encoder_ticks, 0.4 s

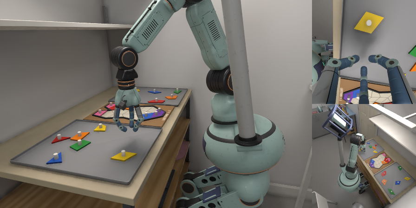R joints -42 10 117 -11 46 66, 291 266 75, 0 -1 -100, 96 -29 0, 27, tips 0 -21 146, 18 11 146, -19 11 146. Torso joints 154. Base. Camera -13 917 404, 28 -90 -33, -96 -28 -4
1571,2157,3376,1927,2572,2794,27,0,-21,146,18,11,146,-19,11,146,154,0,0,2048

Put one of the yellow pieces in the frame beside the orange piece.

1480,2242,3280,1914,2586,2647,26,0,-21,146,18,11,146,-19,11,146,154,0,0,2048
